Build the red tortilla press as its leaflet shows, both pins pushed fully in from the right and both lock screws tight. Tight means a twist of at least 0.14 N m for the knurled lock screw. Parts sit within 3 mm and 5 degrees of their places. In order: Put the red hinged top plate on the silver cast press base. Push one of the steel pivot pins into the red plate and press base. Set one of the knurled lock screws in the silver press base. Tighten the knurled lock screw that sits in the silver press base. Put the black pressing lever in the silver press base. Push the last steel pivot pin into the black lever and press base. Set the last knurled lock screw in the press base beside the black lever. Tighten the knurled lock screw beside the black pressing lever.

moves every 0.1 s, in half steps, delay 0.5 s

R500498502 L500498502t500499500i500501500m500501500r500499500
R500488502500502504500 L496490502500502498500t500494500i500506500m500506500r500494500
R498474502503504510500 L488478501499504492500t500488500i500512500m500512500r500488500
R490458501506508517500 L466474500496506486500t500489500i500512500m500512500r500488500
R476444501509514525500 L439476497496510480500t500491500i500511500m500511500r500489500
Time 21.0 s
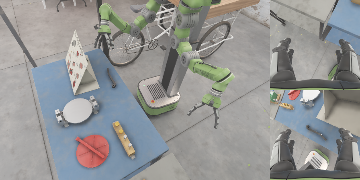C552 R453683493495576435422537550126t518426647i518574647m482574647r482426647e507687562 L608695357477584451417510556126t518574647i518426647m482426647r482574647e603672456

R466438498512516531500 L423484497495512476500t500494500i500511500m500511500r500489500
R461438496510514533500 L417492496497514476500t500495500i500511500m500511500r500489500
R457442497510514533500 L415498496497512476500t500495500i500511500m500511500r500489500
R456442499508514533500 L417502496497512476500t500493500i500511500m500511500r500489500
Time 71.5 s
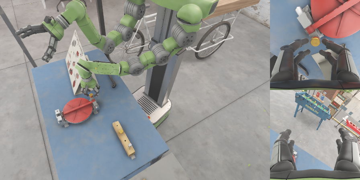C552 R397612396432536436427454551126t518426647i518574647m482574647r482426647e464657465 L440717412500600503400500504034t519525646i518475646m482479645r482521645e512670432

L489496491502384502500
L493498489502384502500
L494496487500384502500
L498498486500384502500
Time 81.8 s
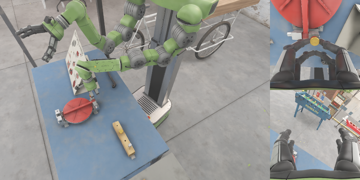C552 R397612396432536436427454551126t518426647i518574647m482574647r482426647e463657465 L443716410506600504448500585018t518516645i518482646m482495640r482505641e513655432

L493498489500620500500t500476488i500538479m500522487r500478486
L489498491500618500500t500474486i500541476m500525484r500475484
L487498495500618500500
L486498500500618502500
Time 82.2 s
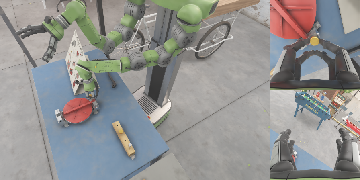C552 R398612395432536436427454551126t518426647i518574647m482574647r482426647e463657465 L444716407506600498523500597019t519516646i518481647m482495642r482506642e514658432

L486498504500618502500
L487498508498618500500
L487498512498620500500
L490498515500620500500
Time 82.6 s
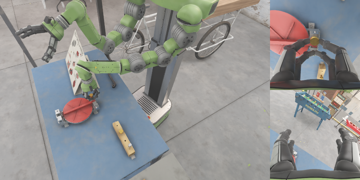C552 R397612395432536436427454551126t518426647i518574647m482574647r482426647e463657465 L442716404503600494590500543018t519516646i518481646m482495642r482505642e513662432

L492498517500618500500
L496498519500618500500
L500498520500618500500
L505498522500618500500
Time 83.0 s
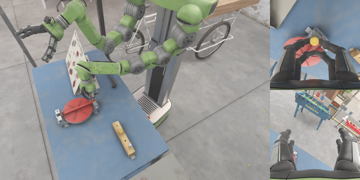C552 R397612395432536436427454551126t518426647i518574647m482574647r482426647e463657465 L438716403497600493590500457018t519516645i518481646m482495642r482505642e513666432

L509498521500618500500
L510498519500618500500
L514498516500618500500
L518498514500618500500
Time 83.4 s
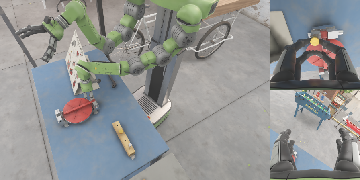C552 R397612396432536436427454551126t518426647i518574647m482574647r482426647e463657465 L435716406493600498523500403018t519516646i518482646m482495642r482505642e513667431

L519498510498618500500i501539477
L521498508498618500500
L519498504500590500500t500486494i501522491m500513493r500487493
L510498501500544500500t500501500i500501500m500501500r500499500
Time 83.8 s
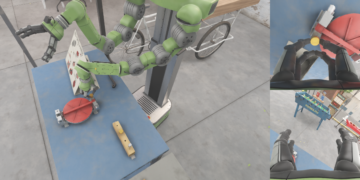C552 R397612396432536436427454551126t518426647i518574647m482574647r482426647e463657465 L436716410494600505439500421018t519517646i518483646m482495642r482505642e512668431

Li500499500m500499500r500501500
Lt500501500i500499500m500499500r500501500
Lt500501500i500499500m500499500r500501500
Lt500502500i500498500m500498500r500502500
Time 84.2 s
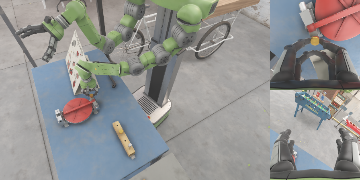C552 R397612396432536436427454551126t518426647i518574647m482574647r482426647e463657465 L439716413499600507400499496018t519517646i518482646m482495642r482505642e512669432

Lt500507500i500494500m500488502r500512502
Lm500486503r500514503
Lt499503500i500497500m500487503r500513503
L502498502500494500500m500492502r500508502
L498498500500456500500
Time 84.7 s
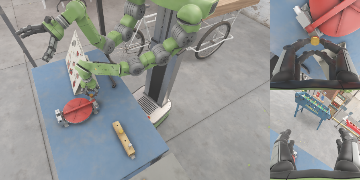C552 R397612396432536436427454551126t518426647i518574647m482574647r482426647e463657465 L440716412500600507400499507024t519520646i518480647m482492643r482508643e512669432

L490498497500410500500m500497501r500503501
L487498493500388500500
L489498491500384500500
L493500489500384500500
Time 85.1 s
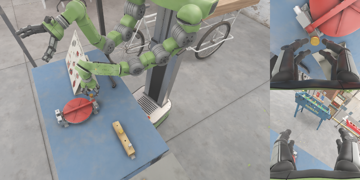C552 R397612396432536436427454551126t518426647i518574647m482574647r482426647e463657465 L440716412500600507400499506035t519526646i518475647m482479646r482521646e512669431

L496498486500382500500
L500498484500382500500
L502498484500384500500
L506498485500384500500e502494498
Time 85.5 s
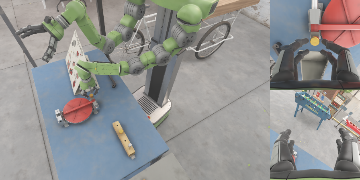C552 R397612396432536436427454551126t518426647i518574647m482574647r482426647e463657465 L437716411496600505418500443034t518525646i518475647m482475647r482525647e512668431

L508498485500384500500e500496498
L513498486500382500500
L515498490500382500500
L517498492500384500500
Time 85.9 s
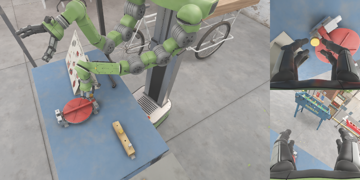C552 R397612396432536436427454551126t518426647i518574647m482574647r482426647e463657465 L435717408493600500493500400034t518525646i518475647m482475647r482525647e512666431

L520498496500384500500
L520498500500384500500
L521498504500382500500
L519498508500382498500e496482498
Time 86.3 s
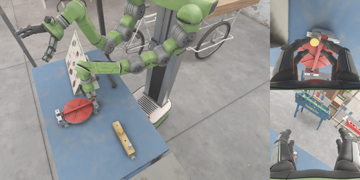C552 R397612396432536436427454551126t518426647i518574647m482574647r482426647e463657465 L437716404496600495573500432034t518525646i518475647m482475647r482525647e513665431

Re498500498 L515498510500382498500e496480498
L514498513500384500500
Re500500498 L512498515500384500500e498478498
Re500500496 L510500517500382500500e498488498
